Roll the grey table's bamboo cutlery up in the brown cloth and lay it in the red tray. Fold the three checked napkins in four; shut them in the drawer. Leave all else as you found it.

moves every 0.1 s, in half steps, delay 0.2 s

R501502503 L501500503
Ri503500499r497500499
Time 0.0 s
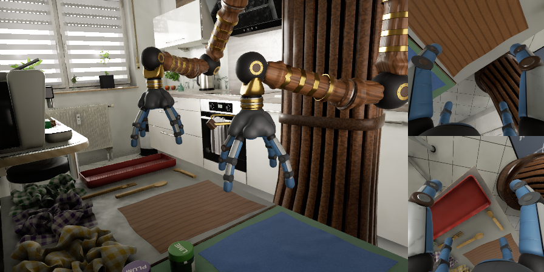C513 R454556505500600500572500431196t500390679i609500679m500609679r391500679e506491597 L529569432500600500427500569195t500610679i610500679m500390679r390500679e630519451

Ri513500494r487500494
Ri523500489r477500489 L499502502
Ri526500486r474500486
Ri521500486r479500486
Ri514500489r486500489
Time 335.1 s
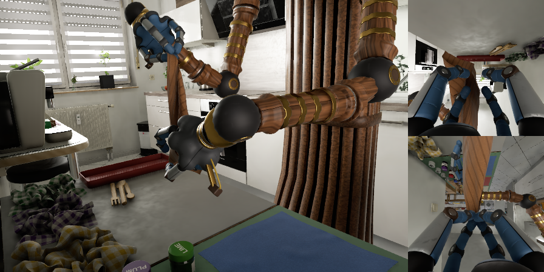C513 R478486443545550426579439507007t500486677i506498674m501513675r490502675e522512536 L479551422453544577456564437045t500533679i533500679m500468679r467500678e602509424

Lt500494498i492500497m500508497r508500497
Lt500499500i500501500m500501500r500500501
Lt500498499i497500499m500504498r503500499
Lt500502501i503500502m500497502r497500502
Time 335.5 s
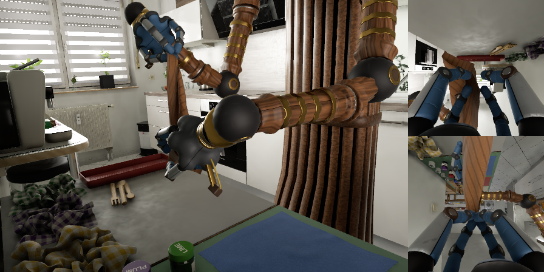C513 R478486443545550426579439507007t500486677i506498674m501513675r490502675e522512536 L479551422453544577456564437033t500527677i527500676m500475677r473500676e602509424

Li501500501m500499501r500500501
Lt500496499i495500498m500505498r506500498
Lt500500501i500500501m500499501r500500501
Lt500499500i499500500m500502500r502500499
Lt500496498i493500497m500507497r507500497
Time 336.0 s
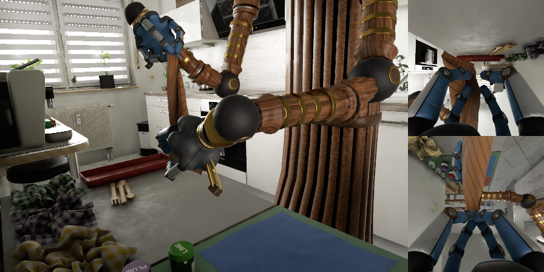C513 R478486443545550426579439507007t500486677i506498674m501513675r490502675e522512536 L479551422453544577456564437032t500527678i526500677m500475677r474500678e602509424

Lt500501500i501500500m500499500r500500501
Lt500498499i497500499m500502499r503500499
Lt500501502i502500503m500496503r497500503
Lt500499500i499500500m500502500r502500499
Lt500495498i492500496m500509496r509500496
Lt500501500i501500500m500499500r500500501
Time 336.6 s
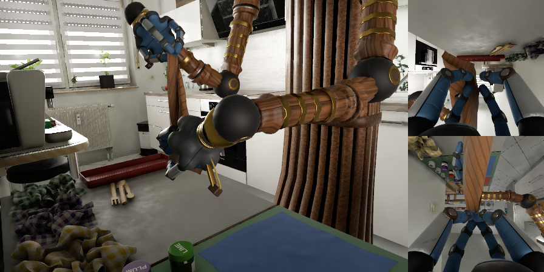C513 R478486443545550426579439507007t500486677i506498674m501513675r490502675e522512536 L479551422453544577456564437029t500525678i524500678m500476677r476500678e602509424

Lt500498499i496500499m500503499r503500499
Lt500503503i505500504m500494504r494500504
Lt500500501i501500501m500500501r501500500
Lt500496498i495500497m500506497r507500497
Lt500500501i502500501m500498501r499500501
Lt500498499i497500499m500503499r503500499
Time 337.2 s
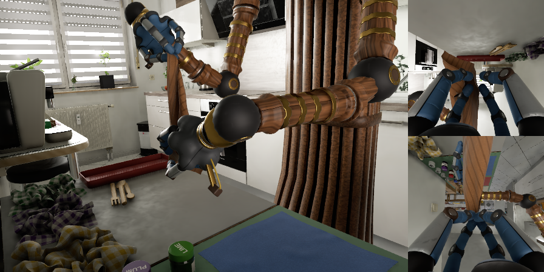C513 R478486443545550426579439507007t500486677i506498674m501513675r490502675e522512536 L479551422453544577456564437026t500524678i523500677m500478678r479500678e602509424

Lt500495498i492500497m500507497r507500497
Lt500501500i502500501m500498501r498500501
Lt500499500i499500500m500501500r502500500
Lt500503503i505500504m500495504r495500504
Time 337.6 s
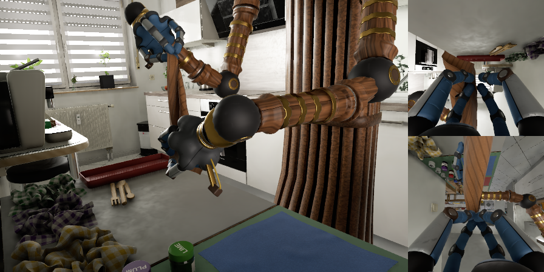C513 R478486443545550426579439507007t500486677i506498674m501513675r490502675e522512536 L479551422453544577456564437015t500519676i517500675m500484675r485500675e602509424

Lt500502501i502500501m500498501r498500501
Lt500497499i495500498m500505498r505500498
Lt500499500i501500500m500499500r500500501
Lt500496499i495500498m500505498r506500498
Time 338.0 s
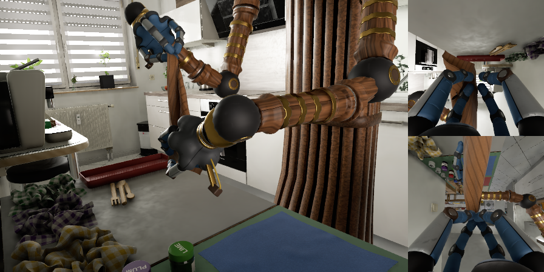C513 R478486443545550426579439507007t500486677i506498674m501513675r490502675e522512536 L479551422453544577456564437022t500523678i521500678m500480678r481500678e602509424

Lt500493496i490500495m500510495r510500494
Lt500500501i502500502m500498502r496500501
Lt500502501i503500501m500497501r499500501
Lt500499500i499500500m499502499r504499499
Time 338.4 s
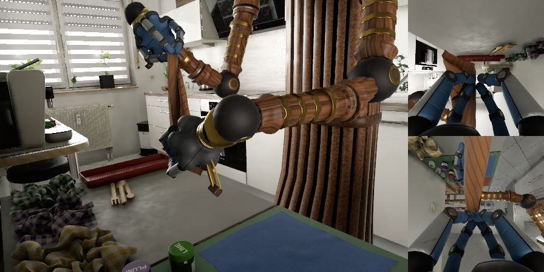C513 R478486443545550426579439507007t500486677i506498674m501513675r490502675e522512536 L479551422453544577456564437010t500516676i514500675m501486675r487501675e602509424

Lt500499501i500500502m500499502r498500502
Lt500499500i498500500m500502500r501500500
Lt500502502i503500503m500497503r495500503
Lt500499500i499500500m500501500r501500500
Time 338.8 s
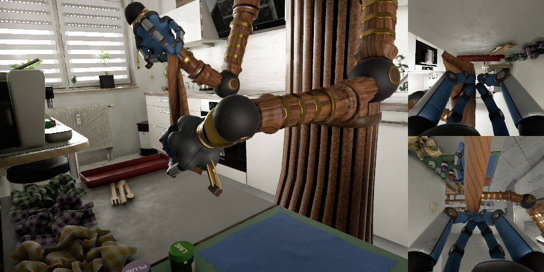C513 R478486443545550426579439507007t500486677i506498674m501513675r490502675e522512536 L479551422453544577456564437013t500517677i516500677m500484677r486500677e602509424

Lt500495498i493500496m500507496r508500496
Lt500497501i498500501m500502501r501500501
Lt500499499i498500499m500502499r501500499
Lt500501501i503500502m499498502r497499502
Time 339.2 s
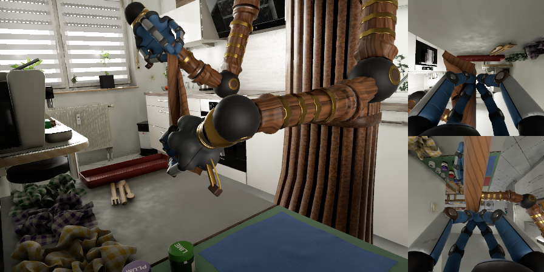C513 R478486443545550426579439507007t500486677i506498674m501513675r490502675e522512536 L479551422453544577456564437009t500515677i513500676m501486677r488501677e602509424

Lt500499499i498500499m499502499r502499499
Lt500494498i492500496m499508496r509499496
Lt500490495i485500492m500515491r515500491
Lt500501502i501500502m499500502r499499502
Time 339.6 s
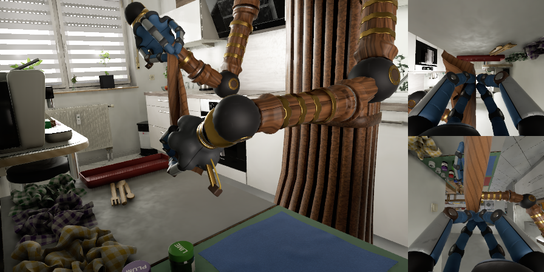C513 R478486443545550426579439507007t500486677i506498674m501513675r490502675e522512536 L479551422453544577456564437007t500514677i513500677m501487677r487501677e602509424

Lt500501501i501501501m498500501r500499501
Lt500496497i494501496m498507496r507498496
Lt500489494i485500491m499516490r516499490
Lt500489494i484501491m499517490r517499490
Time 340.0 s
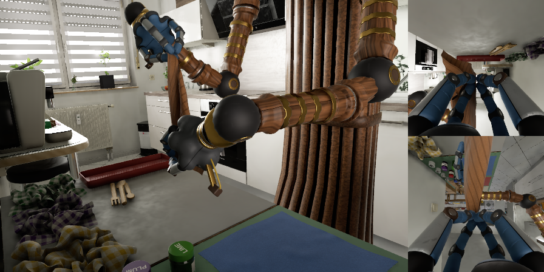C513 R478486443545550426579439507007t500486677i506498674m501513675r490502675e522512536 L479551422453544577456564437008t500514678i513500678m501487679r487501679e602509424

hold
hold
hold
hold
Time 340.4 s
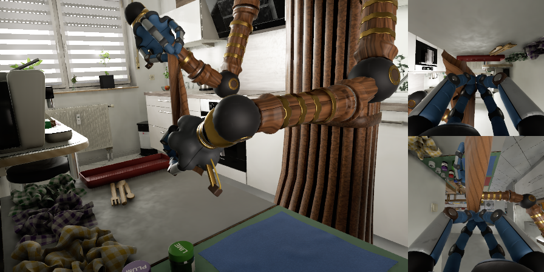C513 R478486443545550426579439507007t500486677i506498674m501513675r490502675e522512536 L479551422453544577456564437004t500512677i512499677m502488677r489502677e602509424

hold
hold
hold
hold
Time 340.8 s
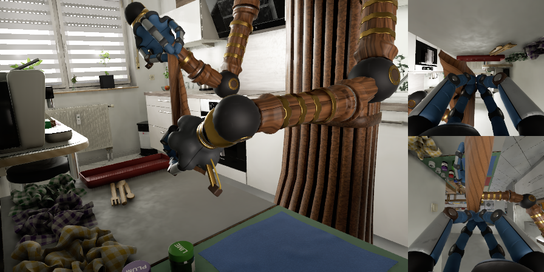C513 R478486443545550426579439507007t500486677i506498674m501513675r490502675e522512536 L479551422453544577456564437004t500512677i512499677m502488677r489502677e602509424

hold
hold
hold
hold
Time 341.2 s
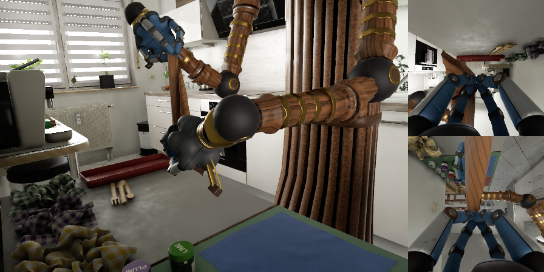C513 R478486443545550426579439507007t500486677i506498674m501513675r490502675e522512536 L479551422453544577456564437004t500512677i512499677m502488677r489502677e602509424

hold
hold
hold
R500500500 L507500504500498500500
R499498496500502500500 L513498505498496500500
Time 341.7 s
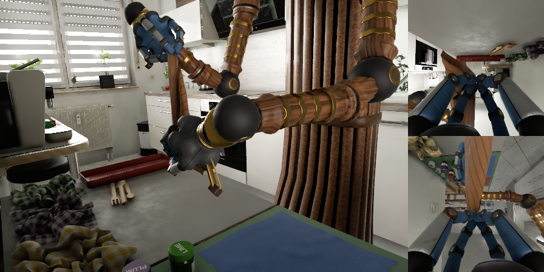C513 R478486443545550426579439507007t500486677i506498674m501513675r490502675e522512536 L479551422453544577456564437004t500512677i512499677m502488677r489502677e602509424

R498496491500506500500 L521496508498494498500
R495494487500508502500 L527496510497490497500
R495494483502510502500 L530494511497488497500
R496494481502512500500 L532492511497488497500
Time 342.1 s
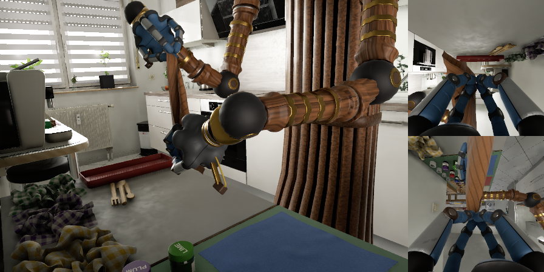C513 R477485441543550425579439504007t500486677i506498674m501513675r490502675e522512535 L482550422450545574459563434004t500512677i512499677m502488677r489502677e607513430

R494496478502512500500 L535492509497488497500
R493496476500512502500 L535492509497488497500
R495498476500512500500 L533492509497488495500
R496498479502512500500 L533490509497490495500
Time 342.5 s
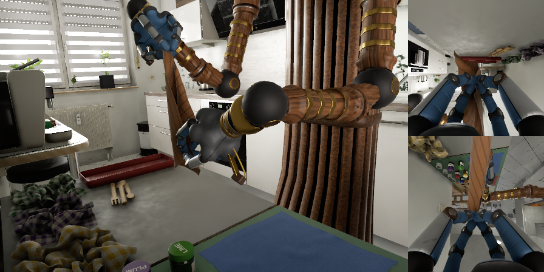C513 R476484436537552423579439498007t500486677i506498674m501513675r490502675e522512533 L488549423445548568466562429004t500512677i512499677m502488677r489502677e612516439

R499498477502510502500 L535490507495490497500
R499500477500512502500 L533490509495488497500
R499502477502514500500 L533490509497488495500
R499502477504514501500 L533488509497488493500
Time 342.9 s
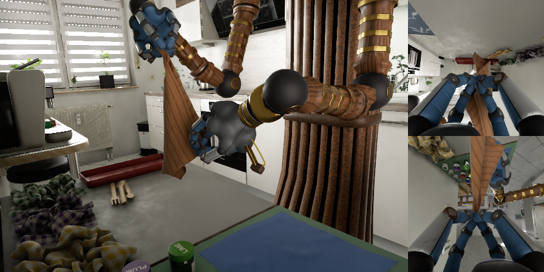C513 R475484430530553421579440491007t500486677i506498674m501513675r490502675e523512532 L495547424440552561475561424004t500512677i512499677m502488678r489502677e617519452

R499500475504514501500 L532486505495488493500
R501502476504514501500 L532486505495490493500
R501504474504514501500 L531486507495490493500
R503506474504514501500 L533488507495488493500
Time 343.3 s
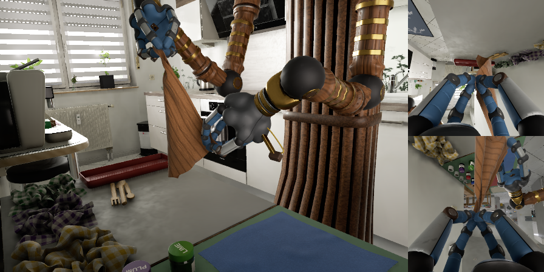C513 R474484423521555419578441479007t500486677i506498674m501513675r490501675e525512530 L503543424436557552487559420004t500512677i512499677m502488678r489502677e620520466

R503508476503516503500 L531486507495488495500
R503508476503516503500 L529484506493490494500e496498520
R503508474506514501500 L530484504493490492500
R503510474506514501500 L530486504495488493500
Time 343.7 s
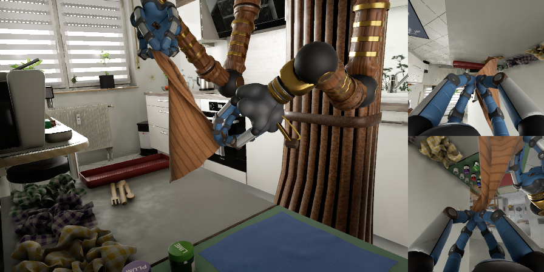C513 R474485417512558420576442470007t500486677i506498674m501513675r490501675e526512529 L510541425435561545496556418004t500512677i512499677m502488678r489502677e621520475

R505510475504514501500 L529486506495488493500
R507510477504514501500 L528484504495488493500
R507510477506516501500 L528484504498488491500
R507514475506516499500 L528486504498488491500
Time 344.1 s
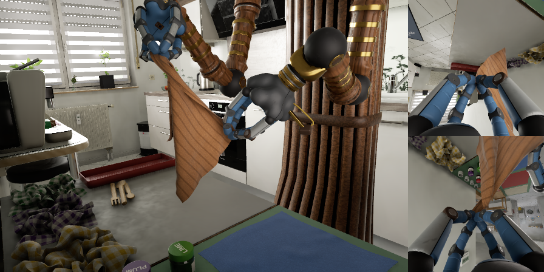C513 R475488410503562421572444459007t500486677i506498674m501513675r490501675e528511526 L517537425434567535508552415004t500512677i512499677m502488678r489502677e621519486

R508516473506514499500 L526486503497488493500
R507518475506514499500 L525484505497488493500
R507520475506514501500 L525484505496490491500
R509520475506514501500 L526484503496490491500
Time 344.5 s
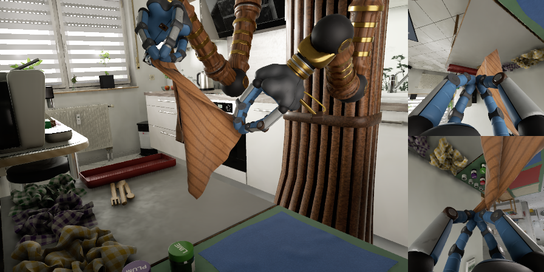C513 R476491404495565425567446449007t500486677i506498674m501513675r490501675e529510524 L522534424435571528518550416004t500512677i512499677m502488678r489502677e622518490

R509522477506514499500 L524484503498488491500
R509522477506514499500 L522484503498488491500
R511524478506514499500 L520486502497488493500
R510522480504514501500 L518486502497488493500
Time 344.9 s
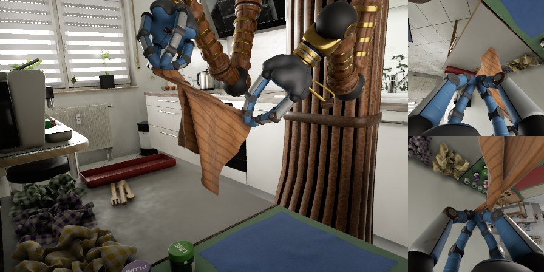C513 R477495398488569429561449439007t500486677i506498674m501513675r490501676e531510521 L528530424438575520529547417004t500512677i511499677m501488678r489503678e623517495

R510522482504512499500 L518486504497490493500
R510522482504512499500e507488469 L516488503497492493500
R510524482504510499500 L516488501499494494500
R510524482504510499500 L516488501499494494500
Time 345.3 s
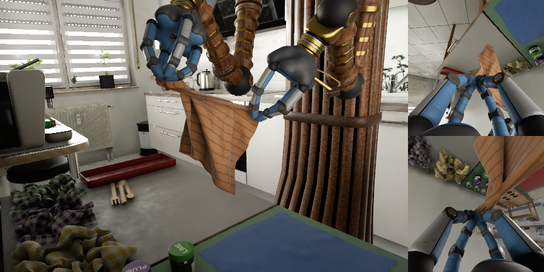C513 R479501392481573434553451431007t500486677i507498674m501513675r490501676e533509517 L533526424441579513540543419004t500512677i511499677m501488678r489503678e623516497

R508526481506510499500 L514488501499494494500
R508526483506510499500i491502495 L514488503499494494500e489506475
R510526484504510499500 L514488503499494494500
R510526484504510499500 L514490503499492494500
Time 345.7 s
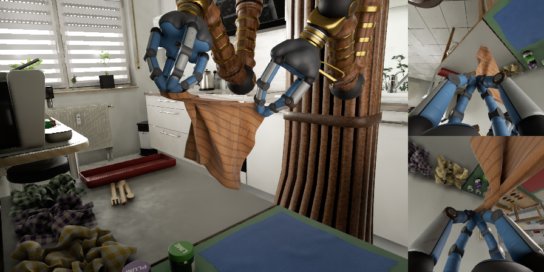C513 R481507388477576439548454425007t500486677i507498674m501512675r490501676e535508515 L535523423444582510546541421004t500512677i511499677m500488678r488503678e623516496

R507526485504510499500 L512490502499492496500
R507526485504510499500 L510490502497494495500
R509526488504508499500 L510490502499496494500
R506522489502508498500 L508492502499496494500
